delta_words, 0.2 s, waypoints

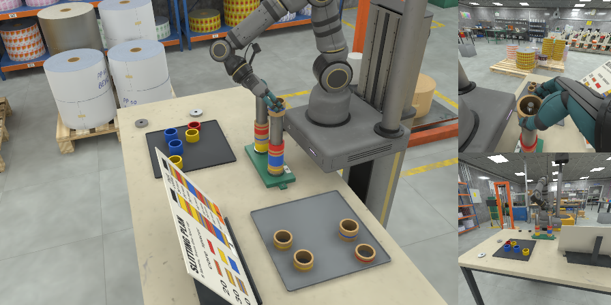R 107 587 1039, 64 76 13, 20 0 -98, 42, tips 12 11 105, 17 65 105, 3 67 106. Base. Camera 1646, -3 59 81, 100 5 0

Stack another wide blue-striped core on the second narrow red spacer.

R down 51 near 1 tipaway 0 close 15t502521497i500486498m500492498 B500500500
